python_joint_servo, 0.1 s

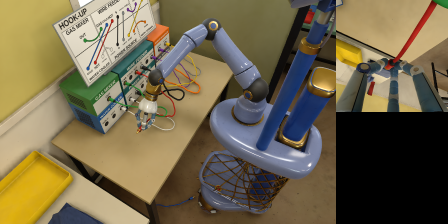R joints 20 53 71 107 -46 34 -108, 462 347 998, 6 52 -85, -100 10 -1, 9, tips 0 -17 149, 6 9 146, -4 9 146. Torso joints 576. Base. Camera -29 849 1911, 36 -53 -76, -85 -52 -4
arm.servo_j([0.351, 0.918, 1.243, 1.869, -0.806, 0.601, -1.893])
arm.gripper.move(0.009)
arm.move_thumb(0.000, -0.017, 0.149)
arm.move_index(0.006, 0.009, 0.146)
arm.move_middle(-0.004, 0.009, 0.146)
torso.move(0.576)
base.move(0.000, 0.000, 0.000)

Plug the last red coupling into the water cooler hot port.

arm.servo_j([0.354, 0.921, 1.251, 1.864, -0.799, 0.611, -1.899])
arm.gripper.move(0.042)
arm.move_thumb(0.000, 0.021, 0.123)
arm.move_index(-0.027, -0.016, 0.111)
arm.move_middle(0.029, -0.017, 0.110)
